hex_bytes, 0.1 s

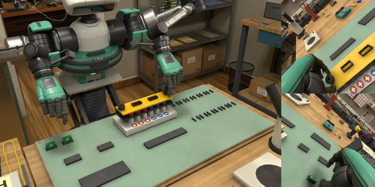R -261 485 725, 4 100 -7, 51 -8 -86, 19, tips 15 23 125, 15 71 125, 6 44 74, -10 40 66, -22 39 59. L 82 487 894, -1 100 0, -42 -1 91, 18, tips 15 -24 124, 15 -70 125, 6 -44 74, -10 -40 65, -21 -39 59. Base. Camera 1475, -1 49 87, 100 3 0

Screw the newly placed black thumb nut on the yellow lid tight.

800800800800800800CD48008008008008008008008008008008008008008008007FA80280280380A58BD0D800800800800800800800800800800800800800800800800800800
